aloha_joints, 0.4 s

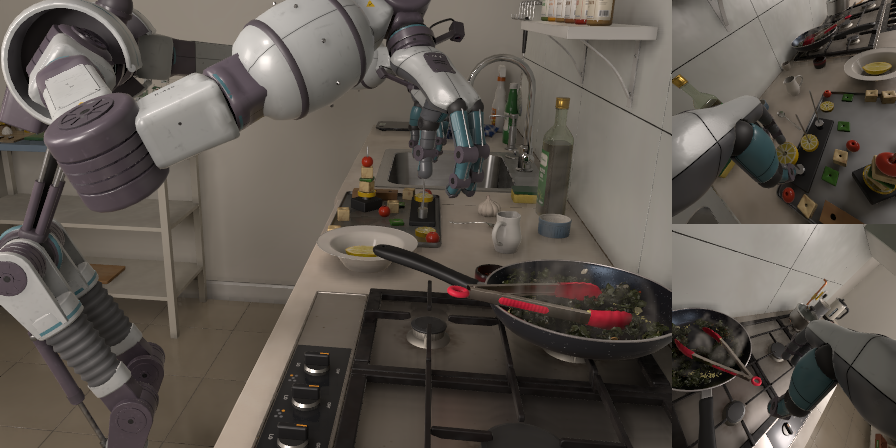R joints 75 74 -32 102 43 -115 80, 626 -655 270, -3 -2 -100, 25 -97 1, 76, tips 21 10 153, 30 106 155, 5 106 155. L joints 102 37 -78 81 100 -61 -18, 818 74 137, -11 -7 -99, -52 86 0, 24, tips 21 -27 153, 22 -88 154, 9 -55 79. Torso joints 490. Base. Camera 355 -1470 480, 14 94 -32, 99 -15 0
[1.786, 0.647, -1.368, 1.413, 1.739, -1.066, -0.307, 0.20, 0.021, -0.027, 0.153, 0.022, -0.088, 0.154, 0.009, -0.055, 0.079, 1.306, 1.286, -0.550, 1.784, 0.756, -2.009, 1.390, 0.64, 0.021, 0.010, 0.153, 0.030, 0.106, 0.155, 0.005, 0.106, 0.155, 0.490, 0.000, 0.000, 0.000]

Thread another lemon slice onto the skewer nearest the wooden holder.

[1.694, 0.630, -1.374, 1.362, 1.746, -1.012, -0.373, 0.08, 0.022, -0.035, 0.152, 0.023, -0.079, 0.153, 0.009, -0.055, 0.080, 1.303, 1.288, -0.550, 1.785, 0.758, -2.008, 1.391, 0.64, 0.022, 0.010, 0.153, 0.030, 0.107, 0.155, 0.005, 0.106, 0.155, 0.491, 0.000, 0.000, 0.000]
